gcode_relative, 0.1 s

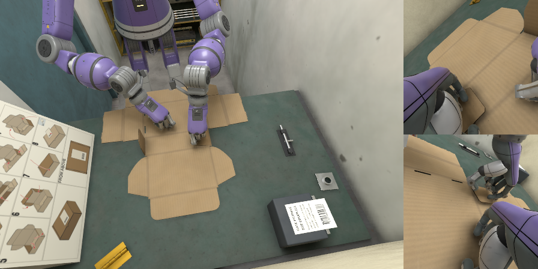R 468 -17 863, -1 -1 -100, 70 71 -1, 27, tips 16 18 107, 16 75 107, 6 44 75, -10 40 66. L 547 98 876, -18 5 -98, -95 25 18, 27, tips 16 -17 106, 16 -75 107, 6 -44 75, -10 -41 66. Base. Camera 977 33 1557, -52 11 -85, 24 97 -3

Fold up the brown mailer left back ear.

T1 G91 G1 X0.0 Y0.0 Z0.0 A0.0 B0.0 C0.0 S34.8
T2 G91 G1 X0.0 Y0.0 Z0.0 A0.0 B0.0 C0.0 S27.6
